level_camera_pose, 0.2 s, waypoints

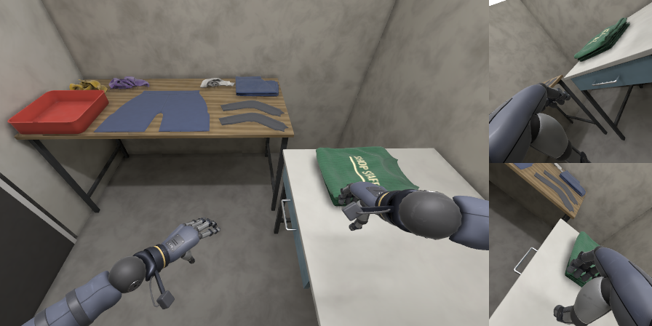R 266 471 292, 0 100 7, 0 -7 100, 56, tips 15 12 124, 21 82 126, 4 82 125, -13 82 121, -28 85 109. L -123 630 281, 32 89 33, -60 46 -65, 96, tips 15 12 123, 22 -105 124, 4 -106 126, -12 -107 121, -28 -103 103. Base. Head 0 45. Camera 1495, 0 71 71, 100 0 0
R567618323500600507500493600056t500500500i500500500m500500500r500500500l500500500 L469658320532589533440546435096t500500500i500500500m500500500r500500500l500500500 B500500500 E500500

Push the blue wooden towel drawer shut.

Rm501500500 L463652320529590533443544431096i500499500
